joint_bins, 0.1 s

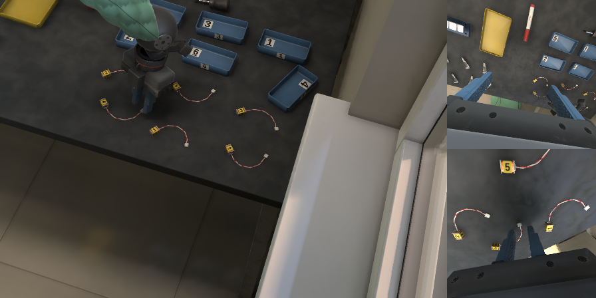R joints 93 -22 147 87 73 46 157, 735 -260 36, -19 11 -98, -50 -87 0, 24. L joints 80 14 -89 69 -99 84 -125, 923 -45 288, 0 0 -100, 0 -100 0, 110. Torso joints 908. Camera -54 -547 1192, 53 6 -85, 22 -97 7

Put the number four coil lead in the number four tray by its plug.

126 128 128 126 128 128 129 55 128 128 128 128 128 128 128 255 128
